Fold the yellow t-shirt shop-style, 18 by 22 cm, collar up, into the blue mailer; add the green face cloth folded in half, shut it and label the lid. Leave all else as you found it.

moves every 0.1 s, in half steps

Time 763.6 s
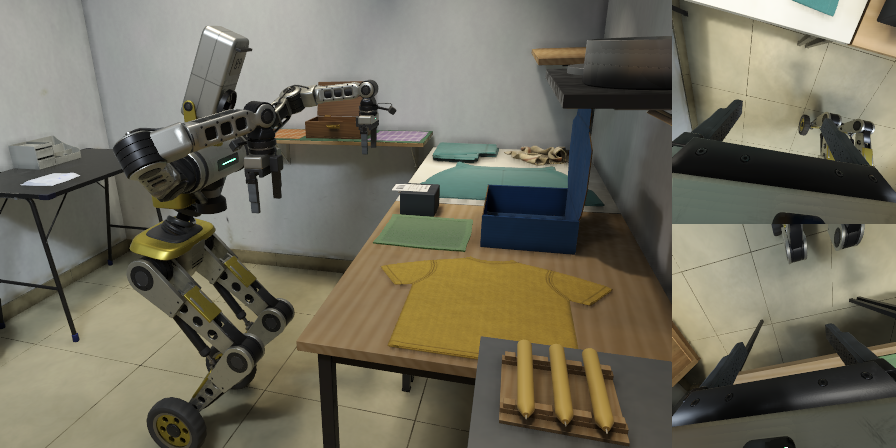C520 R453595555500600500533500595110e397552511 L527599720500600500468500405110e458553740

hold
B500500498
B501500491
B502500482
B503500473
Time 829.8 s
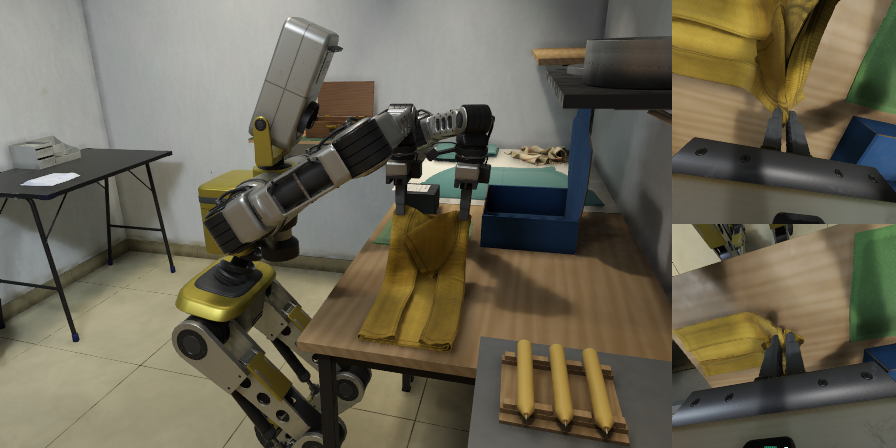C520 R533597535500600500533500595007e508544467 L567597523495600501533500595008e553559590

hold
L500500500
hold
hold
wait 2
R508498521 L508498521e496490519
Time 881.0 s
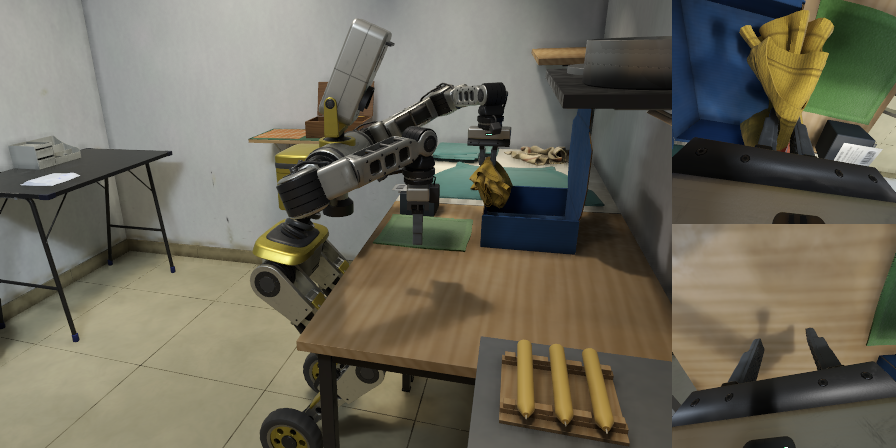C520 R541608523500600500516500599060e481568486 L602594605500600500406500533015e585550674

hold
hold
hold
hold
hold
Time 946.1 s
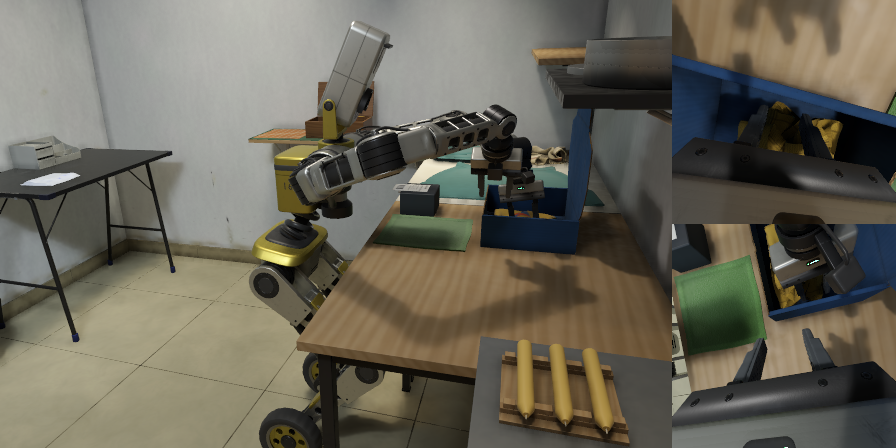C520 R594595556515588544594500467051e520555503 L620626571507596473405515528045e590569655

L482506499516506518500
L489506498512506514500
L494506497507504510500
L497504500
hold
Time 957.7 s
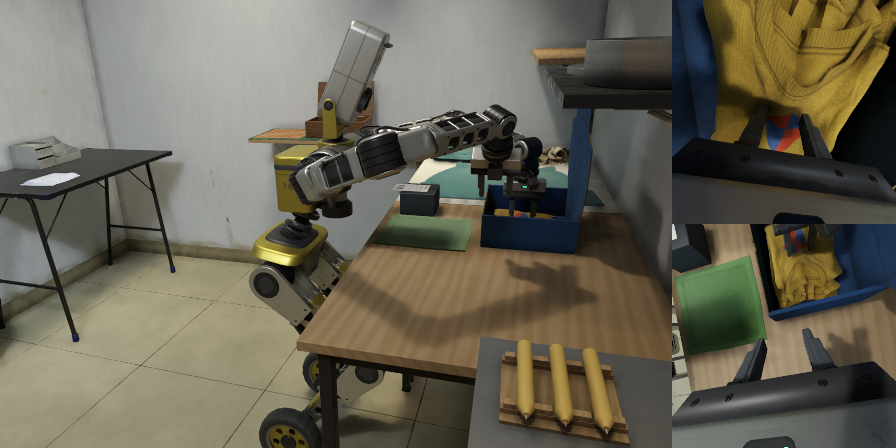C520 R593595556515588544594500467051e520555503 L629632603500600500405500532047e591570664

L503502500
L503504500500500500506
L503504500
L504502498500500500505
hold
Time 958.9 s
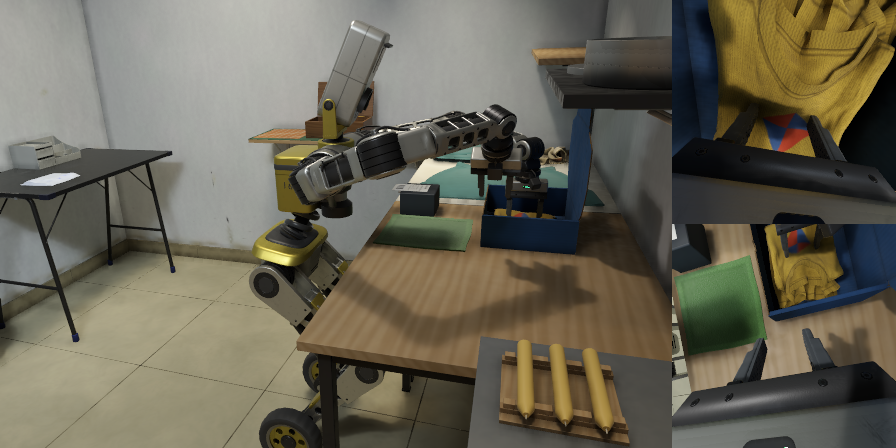C520 R593595556515588544594500467051e520555503 L630632603500600500405500532068e591570663

R488506507497500500500 L500474500
R476512516493500502500 L500446500
R470512521492500503500 L499434501e493468499
R470512521492500503500 L496438502e491466497
R471514519492500503500 L493442502
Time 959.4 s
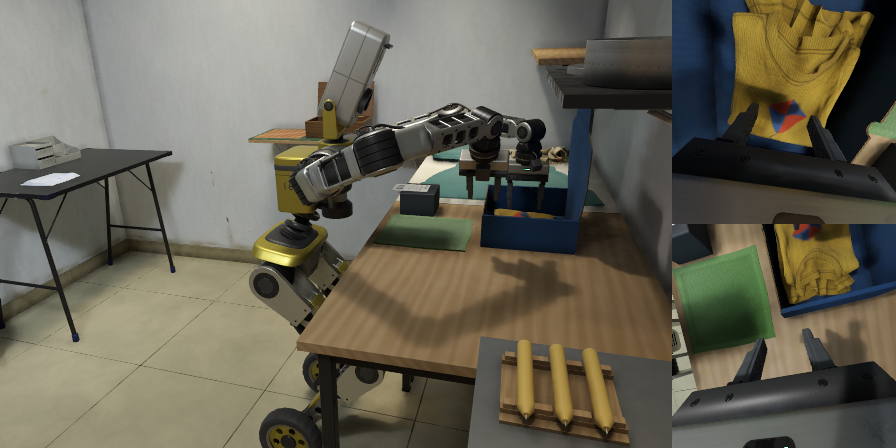C520 R587598561514591538594500467051e518554502 L629618603500600500405500532069e590564664

R471514519492500503500 L492448503
R471516519492500503500 L492458503
R472516518492500503500 L490466505501500501496
R474514516490500505500e499484507 L480470509
R474514516490498505500e499480510 L468472514500500500495
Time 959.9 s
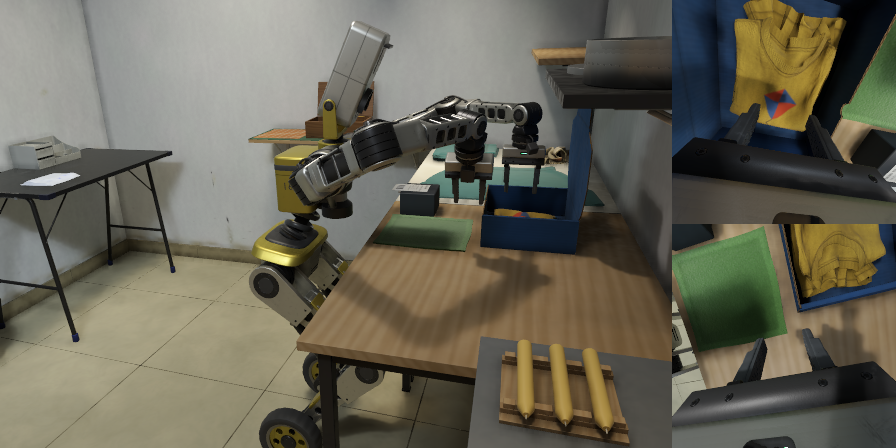C520 R579602566510595530594500467051e517551503 L625608605500600500405500532060e588559665

R474516516492498503500e499486507 L453476519
R472516515492500503500 L438478522500500500495
R474516514492500503500 L430480528
R475516515492500503500 L426484529500500500495e483482553
R476516514492500503500 L427490528e482482546
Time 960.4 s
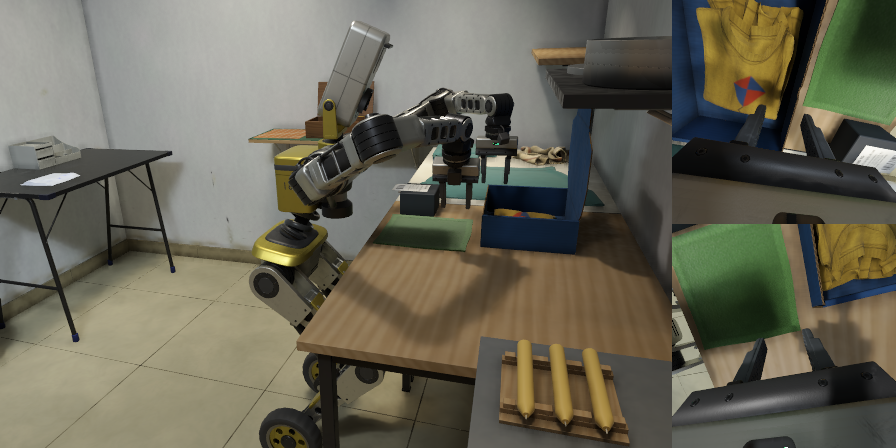C520 R572606570508597523595500467051e518548506 L608602612501600500405501532050e585554679

R475516512492500503500 L432494526e484488540
R476518511492500503500 L437500523
R478518512493500502500 L441506522
R478518512493500502500 L443512520
R476518511494500503500 L443518520
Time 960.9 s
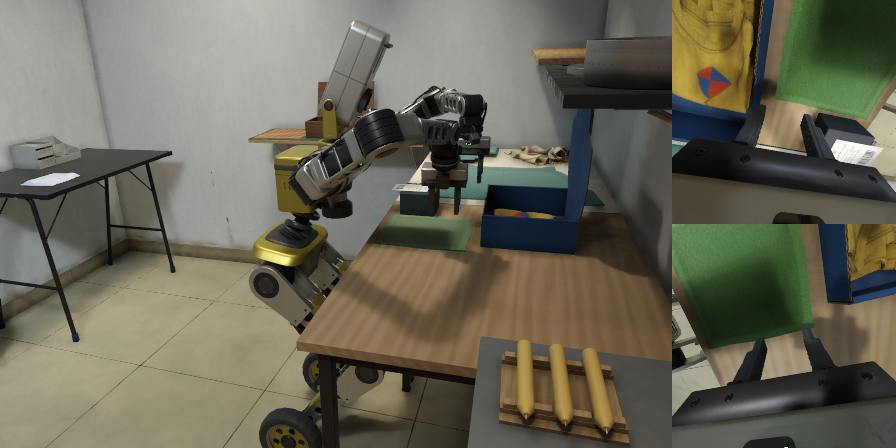C520 R566611573506599515595500467051e519545508 L591604618501600500405501532050e581553689

R478518509494500503500 L444522522e490502526
R479520511493500502500 L445526520e489500523
R479520511493500502500 L450528519
R480520509494500503500 L454530517
R480520509494500503500 L459530514
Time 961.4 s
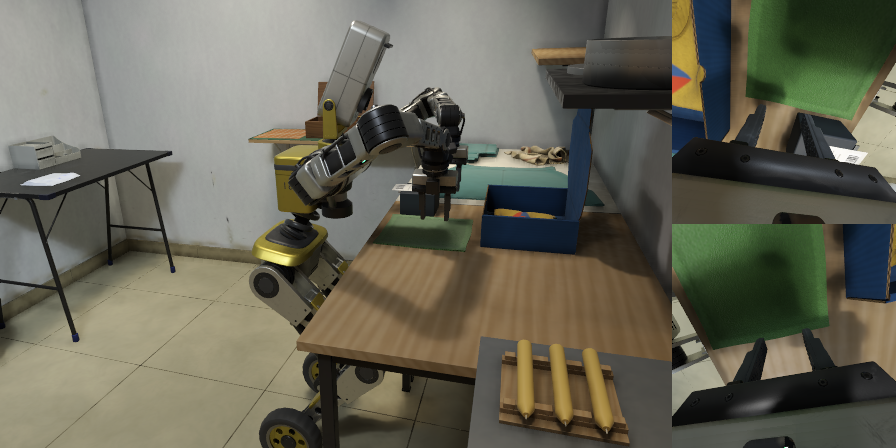C520 R560616576503599510595500467051e521544511 L577611623500600500405501532050e579555695

R480520509493500502500 L466530512
R479520508493500502500 L473530508
R482520508494500503500 L478530506
R482522508494500503500 L480532506
R482522508493500502500 L483534506
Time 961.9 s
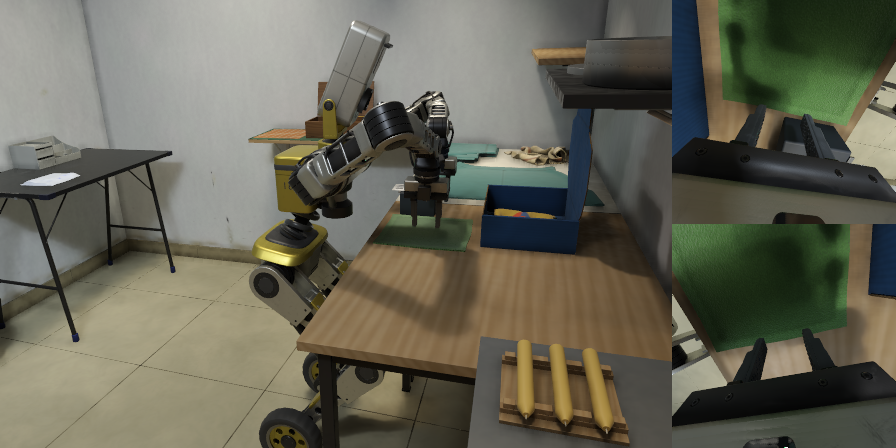C520 R555622578501600504595500467051e524543515 L570620626500600500405500532050e580558697

R482522505493500502500 L486536506
R485520505494500503500 L490534505e503508500
R492512503 L496520502
R496504502 L499506499
hold
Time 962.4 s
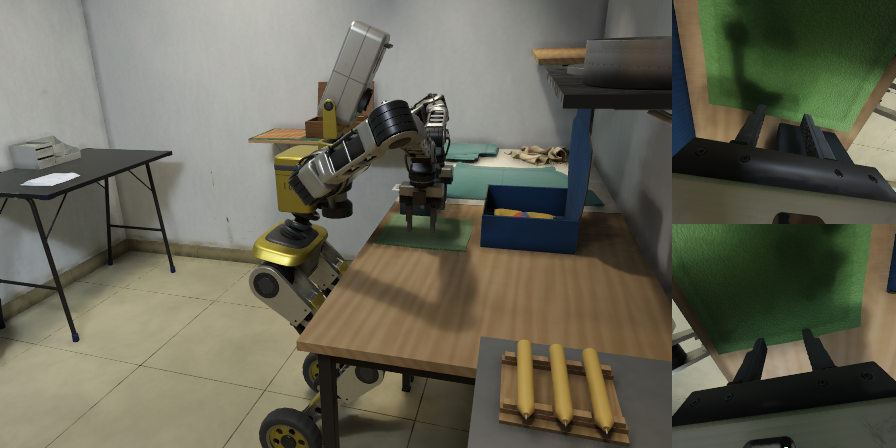C520 R552626579500600500595500467051e527543517 L568625626500600500405500532050e580559697

hold
R497516500e504498507 L499516501
R496532502 L496532502
R496534502 L496534502
R497528500 L497526500
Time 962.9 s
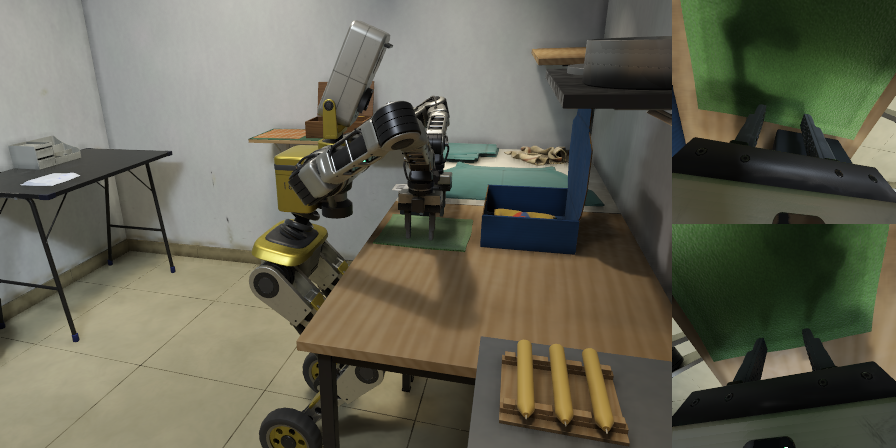C520 R551632579500600500595500467051e529543519 L568631627500600500405500532050e582562696

R499520501 L499520501
R500514500 L500516500
R500512500 L500512500
R500510500 L500510500
R500508500 L500508500
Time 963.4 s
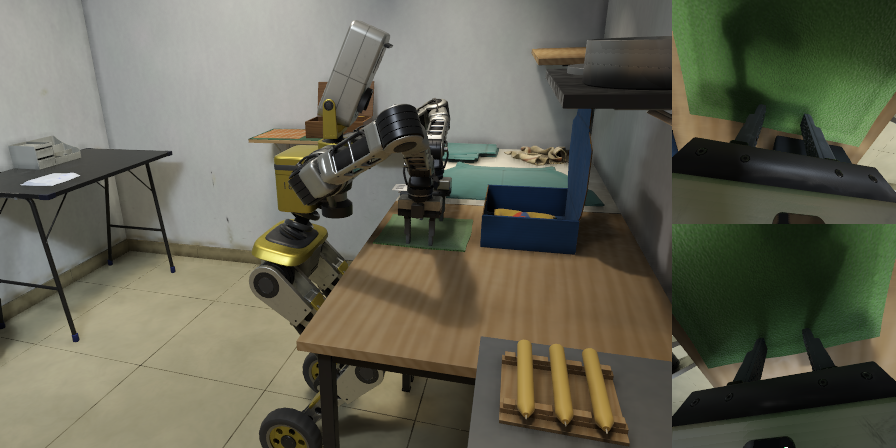C520 R551635579500600500594500467051e530545519 L568635627500600500405500532050e582564695

hold
R500506500 L500506500
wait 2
R500504500500500500492 L500506500500500500493
R500504500500500500490 L500504500500500500490
R500504500500500500494 L500504500501500501493
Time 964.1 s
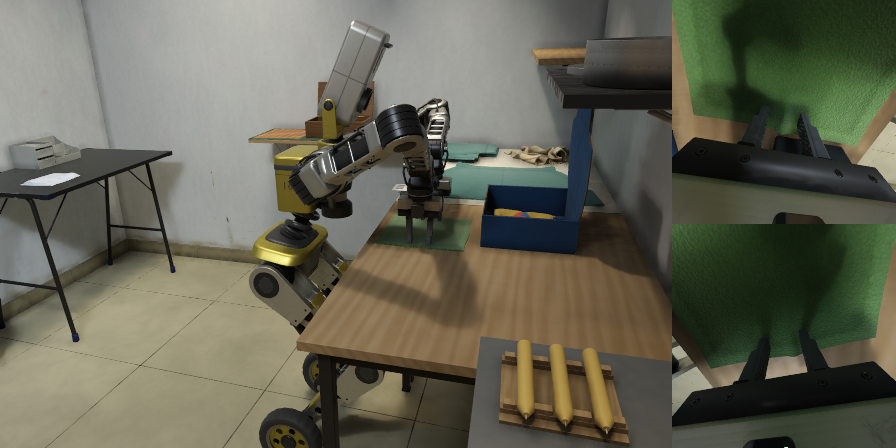C520 R551635579500600500594500467038e530545519 L568635626500600500405500532037e583564695

hold
L501504501500500500500
R500504500500500500493 L501504501500500500494
hold
hold
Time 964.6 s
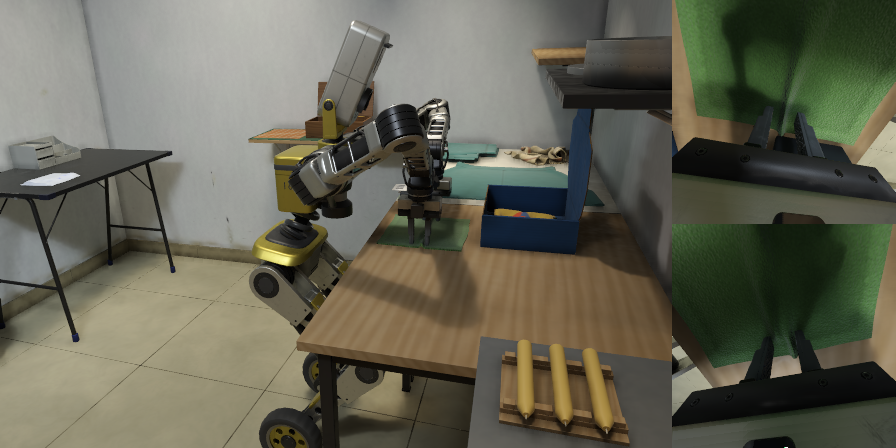C520 R551635579501600500594500467031e530545519 L568635626500600500405500532031e583564695

R500504500499500501493 L500504500500500500493
hold
hold
R499504499500500500493 L500504500500500500493
hold
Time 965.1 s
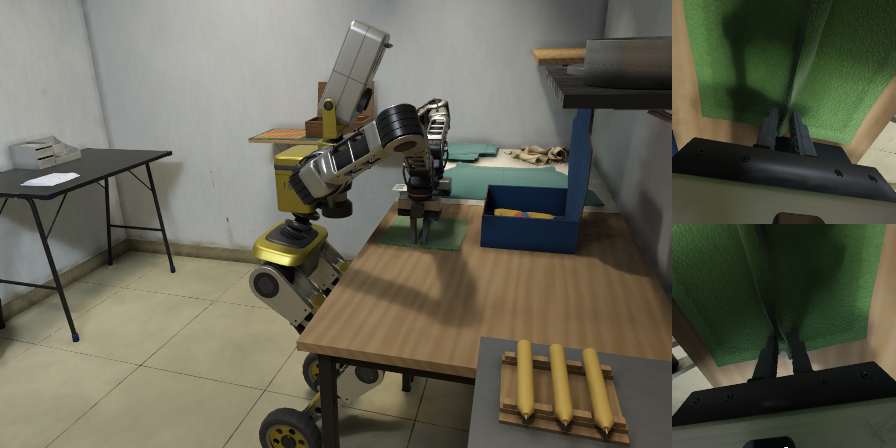C520 R551635579500600500594500467018e531545520 L568635626500600500405500532018e583564695

hold
R500504500
R500504500500500500493 L500504503500500500493
hold
L501504501
hold
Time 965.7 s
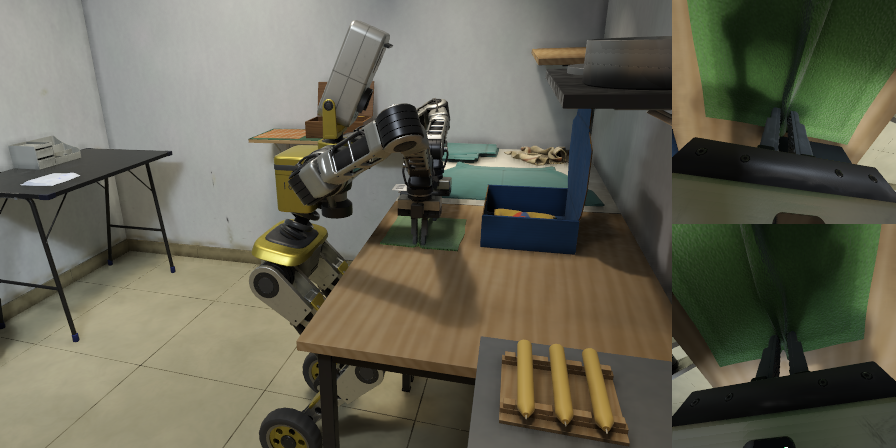C520 R551635579501600500594499467013e530545520 L568635626500600500405501532012e583564695

R499504499501500501496 L500504500501500501496
hold
R500504500499500501500
hold
hold
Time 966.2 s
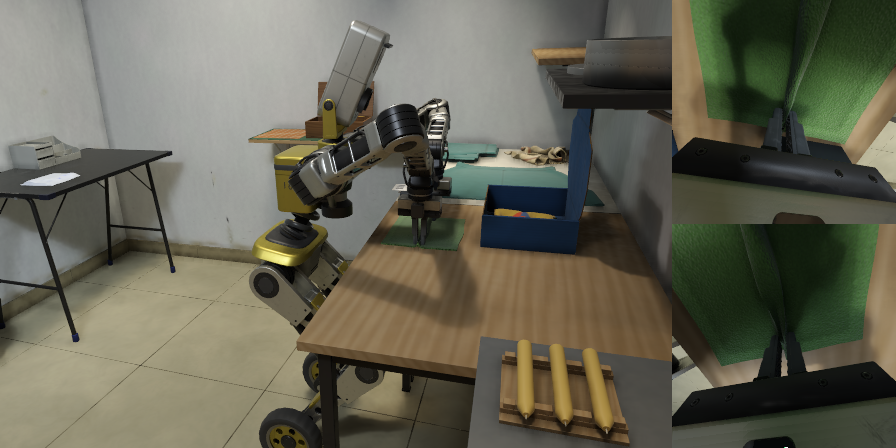C520 R551635579500600500594500467009e531545520 L568635626500600500405500532008e583564695

hold
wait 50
R499486499 L501486501
R499470499 L501470501
R500460500 L500460500
R503458500 L500460500
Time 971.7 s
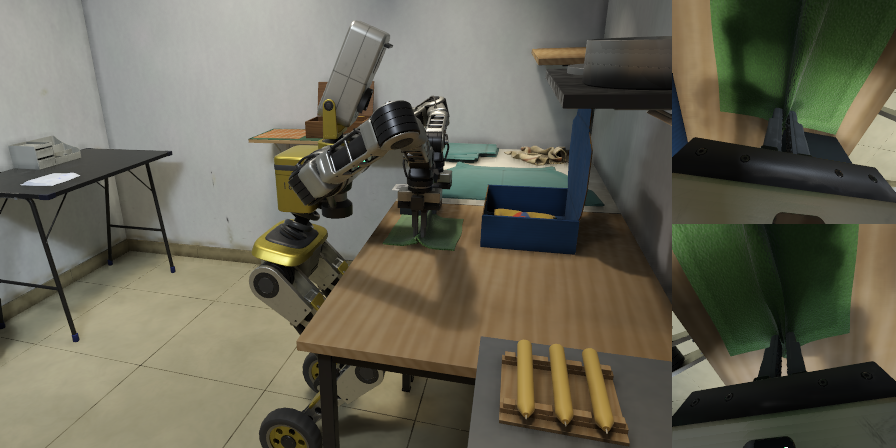C520 R551628579500600500594500467009e528543518 L568628627500600500405500532007e581562696

R501460499 L501458499e489476506
R501458499 L501458499
R501456499e480482498 L500458500
R503456500e482482499 L503458500
R503458500e483486498 L503456500
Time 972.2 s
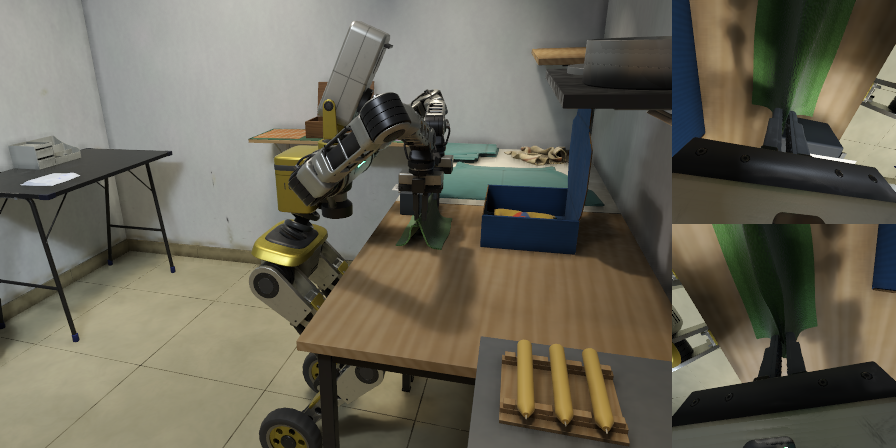C520 R552616579500600500594500467009e523539517 L568616626500600500405500532007e579556697

R503456500e484488496 L503456500
R501456499e484488496 L503454500
R504454498e484486499 L504454498
R507450498498500496500 L507450498498500496500
R511446500498500493500 L511446500497500492500
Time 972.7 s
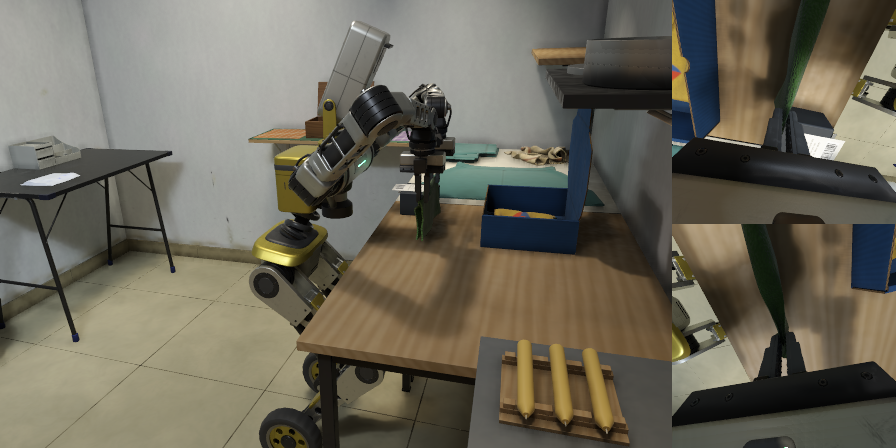C520 R553603579502600499594498467009e518535517 L570603626502600499405502532007e576552698

R516442498497500492500 L517442499497500492500
R521440498497500492500 L521442498497500492500
R525442499497500492500 L525442499498500490500
R528446499497500492500 L528446499498500490500e487480499
R531456499497500492500 L531456499497500492500e489484500
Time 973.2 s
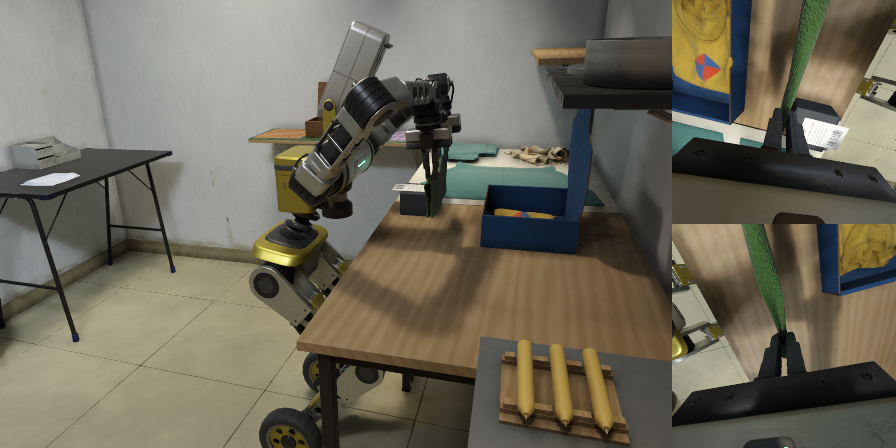C520 R560588579510599497594490467009e515531519 L576587626510599496406511532007e573547699

R534466499495500490500 L533466500497500492500
R538476500495500490500 L538476500497500492500
R544484500497500492500e509492520 L544484500497500492500
R552488500498500493500 L552488500498500493500
R557488501497500492500 L558488502500500492500
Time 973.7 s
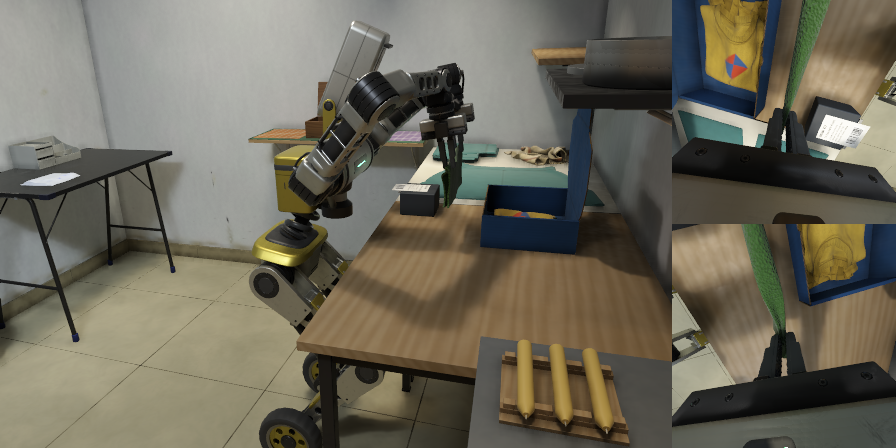C520 R572582578517598494593482468009e518529524 L588582626517598494407518532007e573547699

R562490501497500492500 L564490502498500490500
R565490501497500492500 L565490501497500492500
R569492499497500492500 L568492501497500492500e504502496
R568494498497500492500 L568494498497500492500
R564496496497500492500 L564494496497500492500
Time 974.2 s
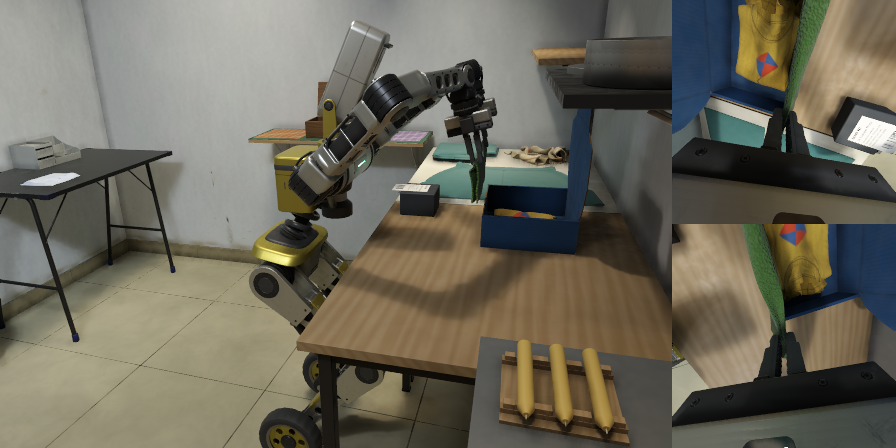C520 R590580578524597491591474468009e525531531 L606579626524597491409526531007e574548697

R561496497498500490500 L559496495497500492500
R556498495498500493500 L556498495498500493500
R554500493498500496500 L554502493500500494500
R551504493498500496500 L551504493498500496500
R548504493498500496500e518510522 L551504493498500496500e508498483
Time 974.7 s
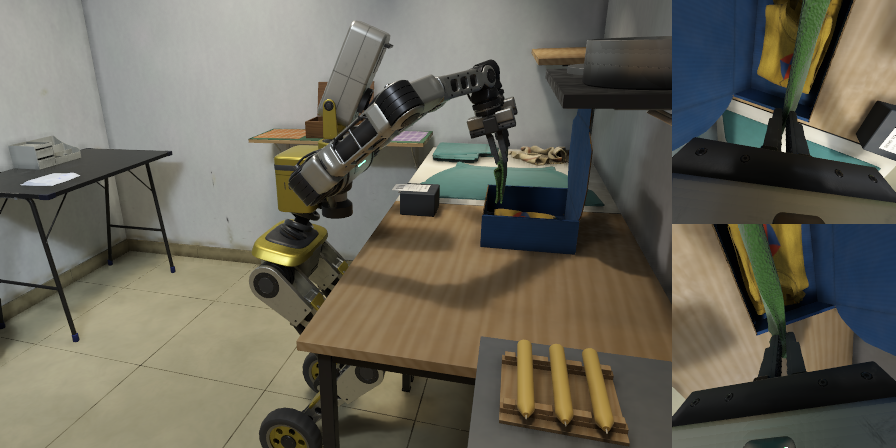C520 R604580576529595490590469469009e532535536 L621580624529595490410531531007e578550693

R548504493498500496500 L549504494498500496500
R549506491498500496500 L548504493498500496500
R549508491498500496500 L548508493498500496500
R548510493498500496500 L548510493
R546510491498500496500 L546510491498500496500
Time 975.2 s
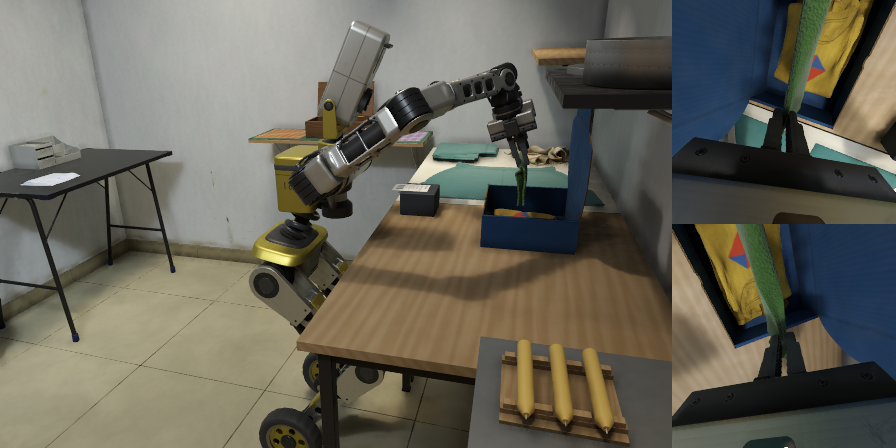C520 R618582574532594489589466469009e539540543 L634582622532594489411534531007e581551687

R545512490498500496500 L545512490
R545514490 L545514490498498496500
R545516490498500496500 L543516489500498494500
R543518489 L543516489
R538516489498500496500 L538516489500500497500e506506479
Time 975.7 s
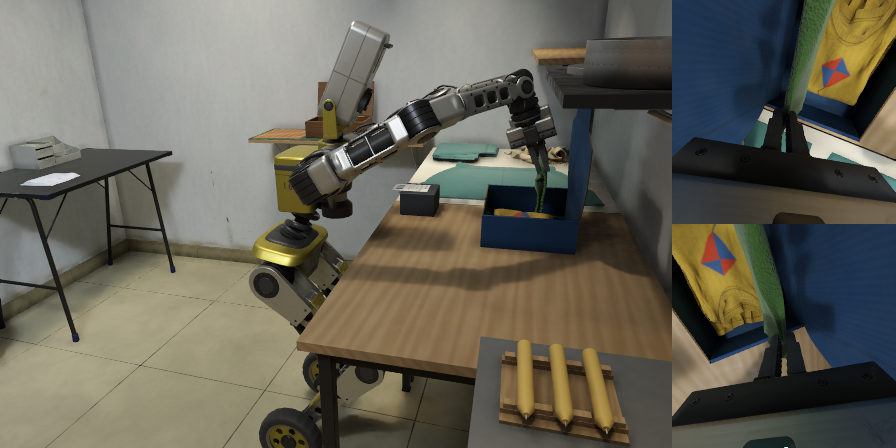C520 R630586571534593488588464470009e545547550 L646586618535593489412536530007e584553680

R524510492500500497500 L522512494e502500489
L507502498499500499500
L500498500
L500500500
hold
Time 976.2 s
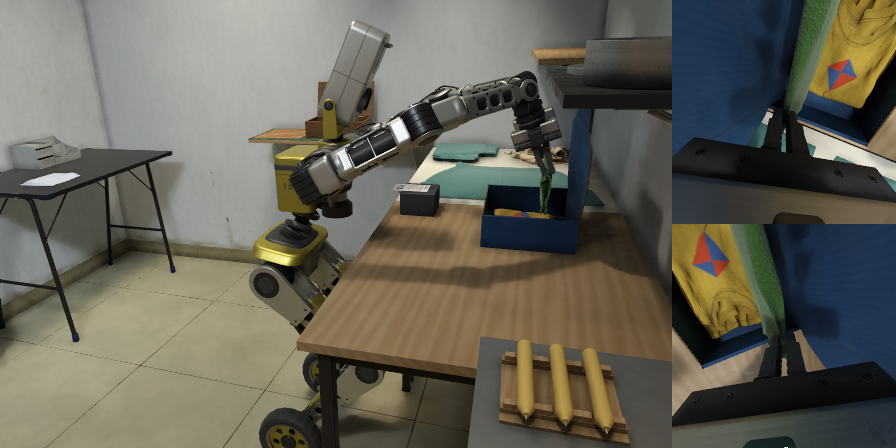C520 R632587571535593488588463470009e546549551 L648587618535593488412537530007e584554679

hold
hold
hold
hold
hold
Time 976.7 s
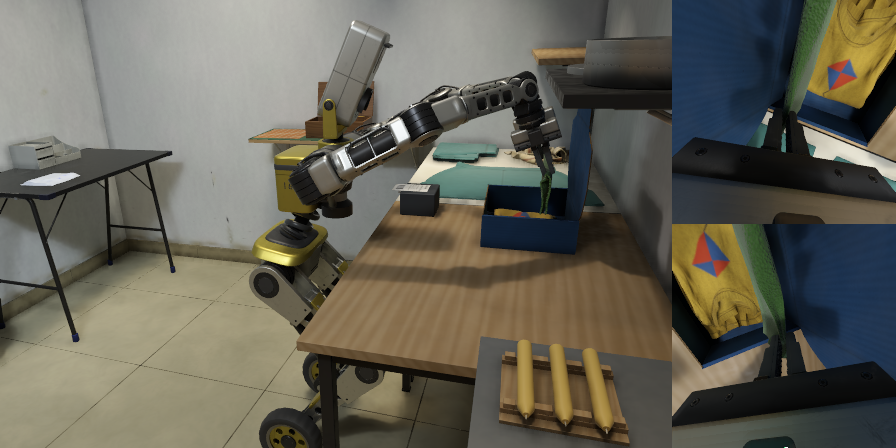C520 R632587571535593488588463470009e546549551 L648587618535593488412537530007e584554679

hold
hold
hold
hold
hold
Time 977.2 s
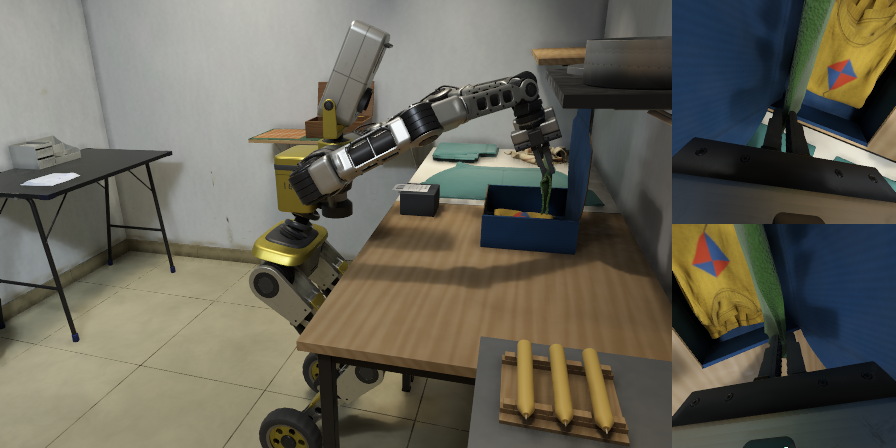C520 R632587571535593488588463470009e546549551 L648587618535593488412537530007e584554679

hold
hold
hold
hold
hold
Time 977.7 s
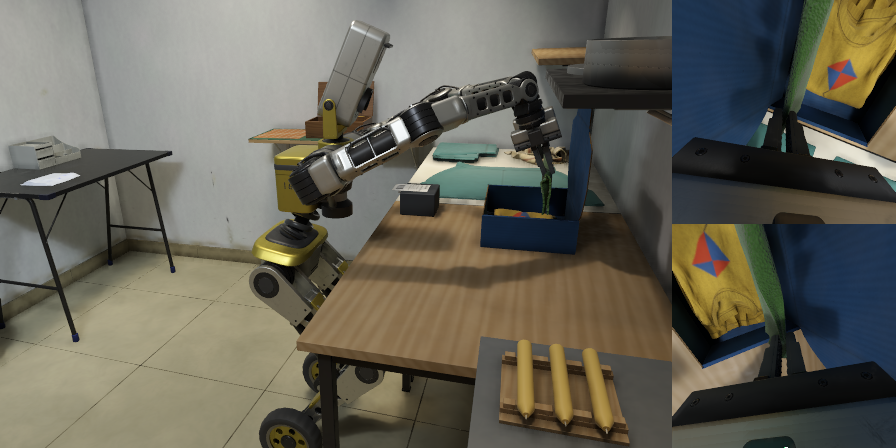C520 R632587571535593488588463470009e546549551 L648587618535593488412537530007e584554679

hold
hold
hold
hold
hold
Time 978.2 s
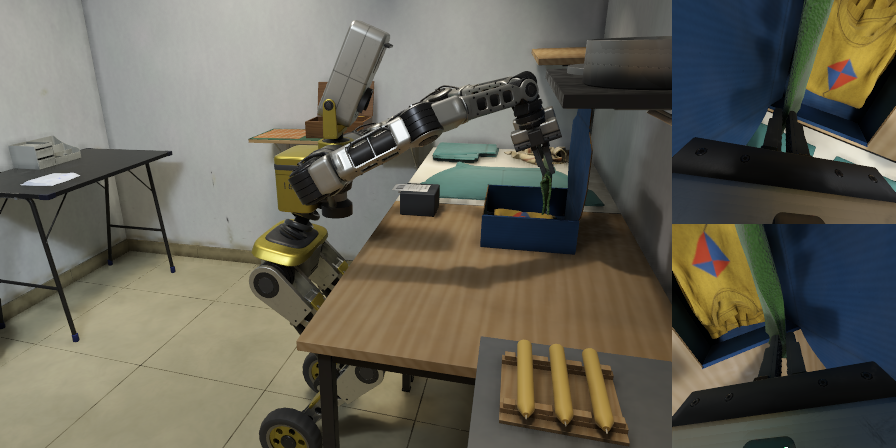C520 R632587571535593488588463470009e546549551 L648587618535593488412537530007e584554679

hold
hold
R511520497 L511520497
R524538492 L522538494
R527546492 L527546492
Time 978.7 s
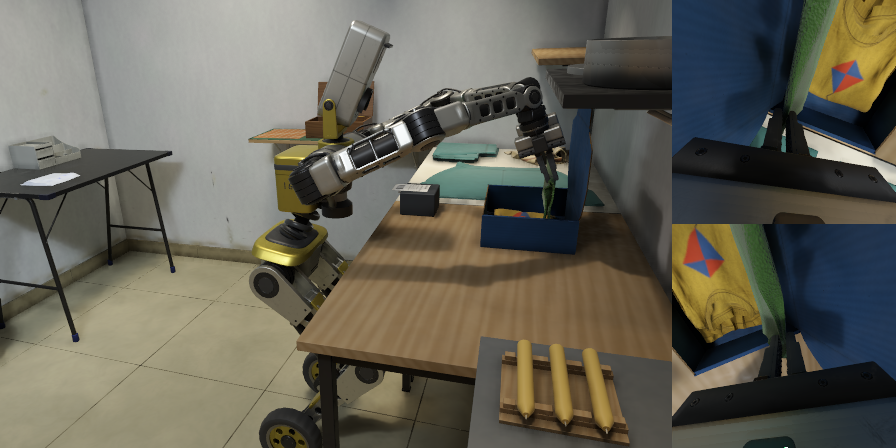C520 R635592570535593488588463470009e548552552 L651592617535593488412537530007e586556678

R521538492 L521538492
R513532495 L514532494
R510530498 L508532497
R504528498 L503526500
R500524500 L501522501
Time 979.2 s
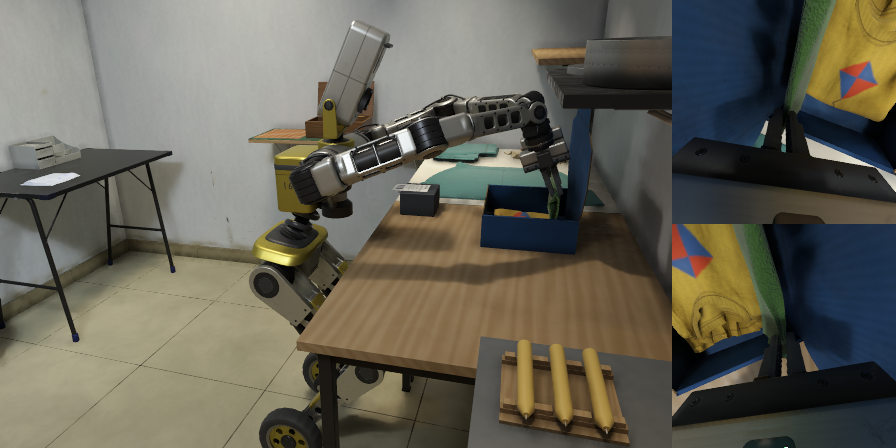C520 R637601569535593488588463470009e550557553 L654601616535593488412537530007e587560676

R497518500 L499518501
R497516500 L496518502
R493514502500500497500 L492516503500500497500
R489512503 L489514503
R483510506500500497500 L483510506500500497500e494496521
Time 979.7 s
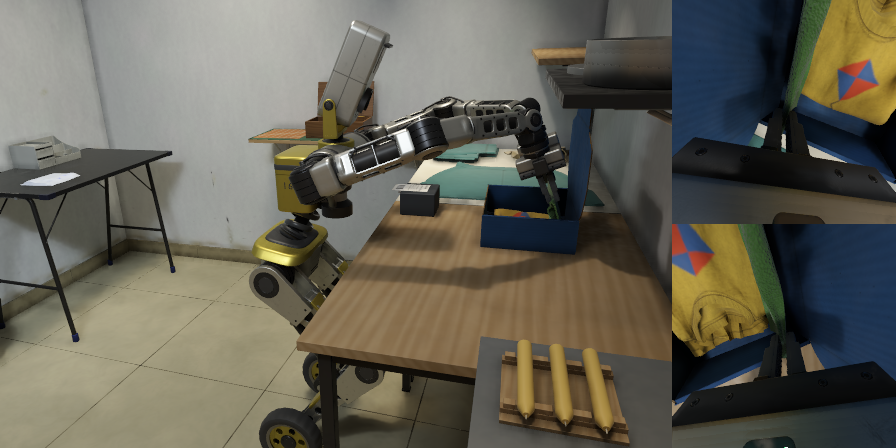C520 R635605569536592488587462470009e549557548 L652605617537592488413539530007e587562679

R479510508498500496500 L479510508499500499500e491496527
R475510509 L476510508497500497500e492500529
R476512508499500499500 L476510508e492502529
R478512506500500497500 L476512508500500497500e494504524
R479514508500500497500 L479514508500500497500e492502523
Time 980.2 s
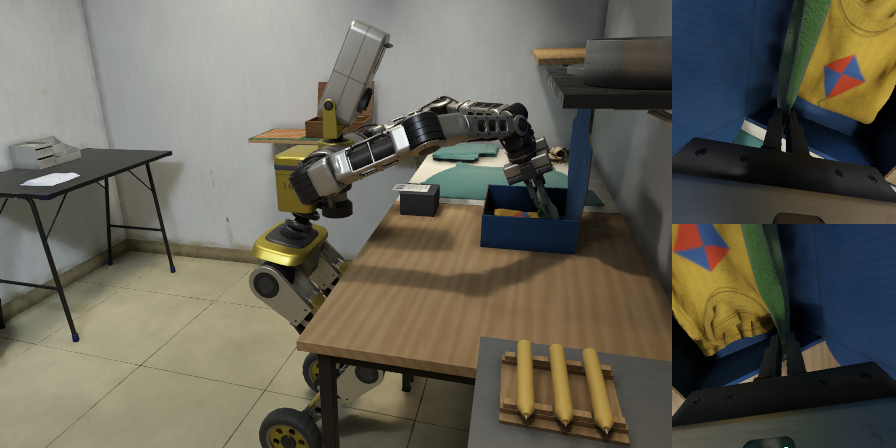C520 R629608571539591487586459470009e546552542 L646608619539591487414541529007e586562686

R480516506499500499500e490488490 L479516508
R480516506500500497500e490484493 L480518506500502497500
R479518505500500497500e491488489 L480518506498500496500
R480518506499500499500 L480518506
R487512505499500499500 L490512505
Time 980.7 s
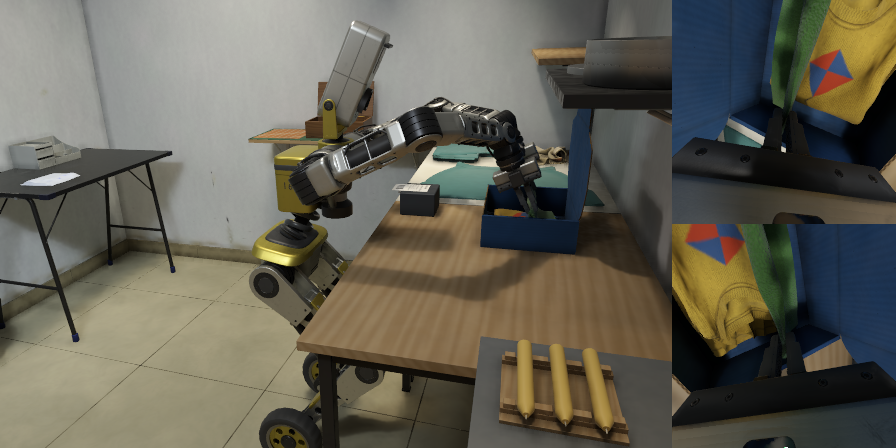C520 R624613573541590486585457471009e544550540 L640613621541590486415544529007e584563692

hold
L500500500
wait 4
R500502500 L499502501
R492510503500500497500 L492510503500500497500
R483518506498500496500 L483520506498500496500
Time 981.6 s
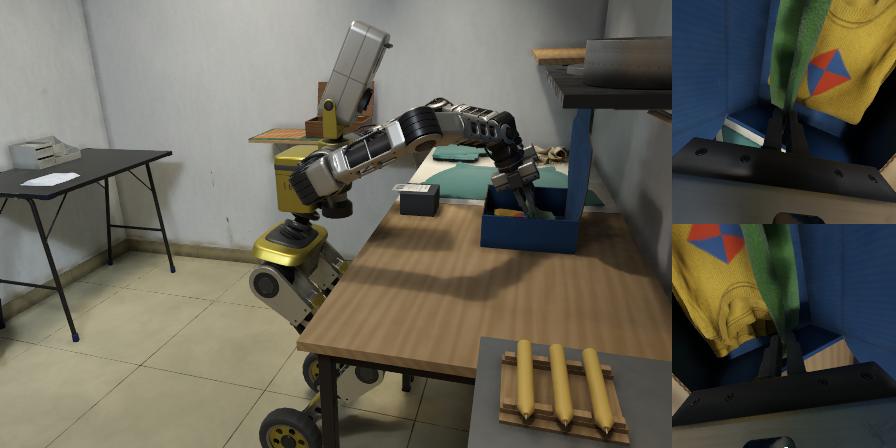C520 R623614574542590486585456471009e544549539 L640614621542590486415544529007e584563693

R480520506497500494500 L479522508498500496500
R479522505498500496500 L479520508498500496500
R482520505498500496500 L480520506498500496500
R483516506498500496500 L482518505498500496500
R483516506498500496500 L485516505498500496500
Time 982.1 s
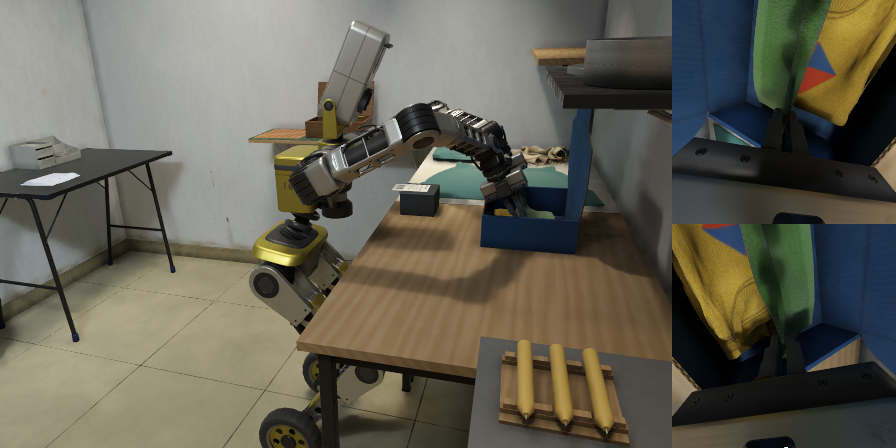C520 R618619575546588484583452472009e542547538 L634619623545588484417548528007e582566698

R483516503 L485514505
R485516505500500497500 L485516505500500497500
R486514506498500496500 L486514506498500496500
R486512506 L486514506498500496500
R487512505500500497500 L487512505
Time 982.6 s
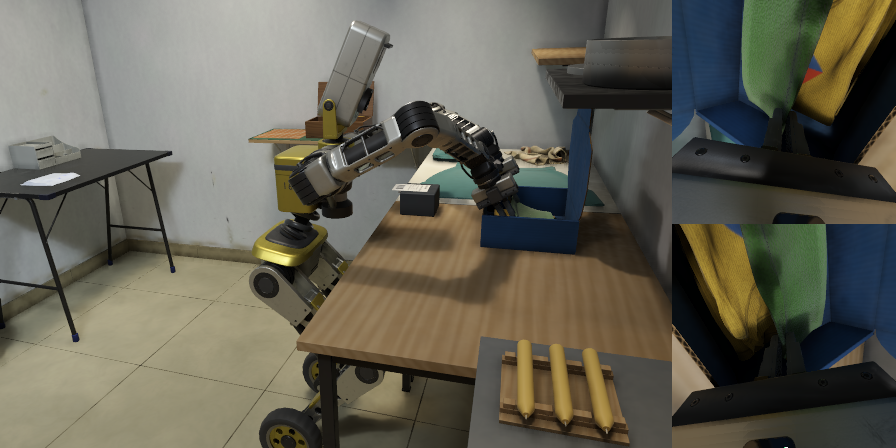C520 R614623577548586483581449472009e542546538 L630623624549586483419551528007e581568701

R489510503498500496500 L489510503500500497500
R489508503 L489508503
L492506503500500497500
R497502500
hold
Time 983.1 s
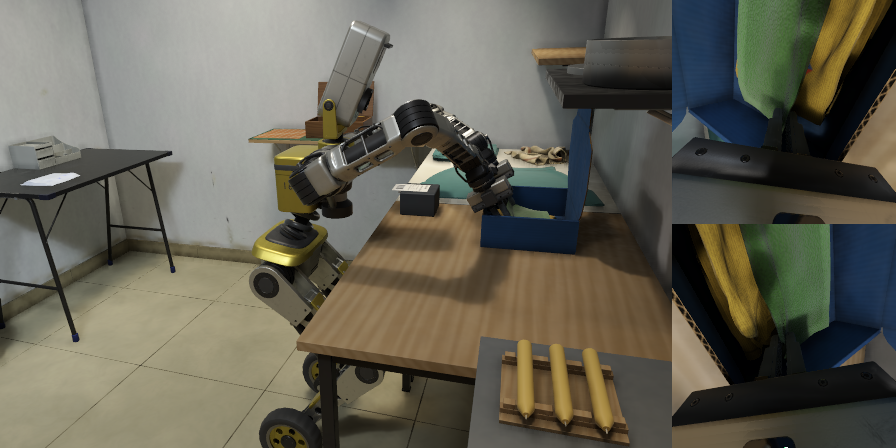C520 R612625578550585483580447473009e542546539 L628625625550585483420553527007e580569703

hold
hold
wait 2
R500500500500500500507 L501498499499500501508
R504498498502500504500 L504496498500500506500
R506494497505500510507 L506494500505500510507
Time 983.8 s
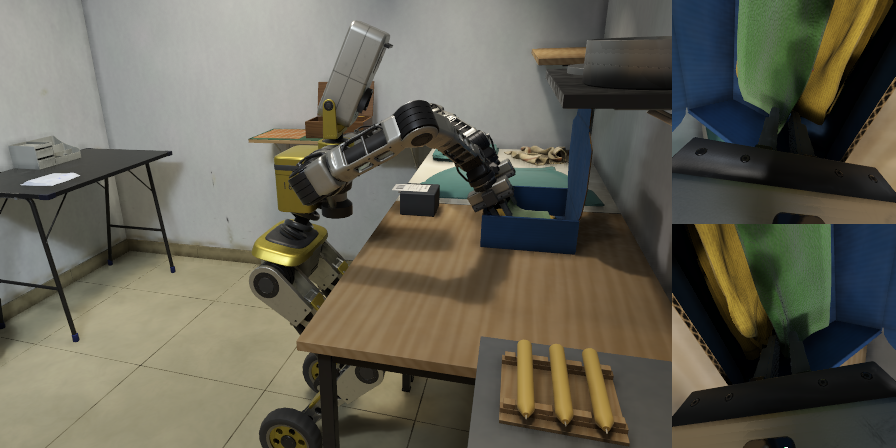C520 R612625577548586483582450472023e542546538 L629625625548586484418551528022e580569702

R507492498505500513500 L507492498505500513500
R504492498505500513500 L506492497505500513500
R500490500502500510500 L501490499503500508500
R496488502502500507500 L494488500502500507500
R494486503502500504500 L492486503e497486497
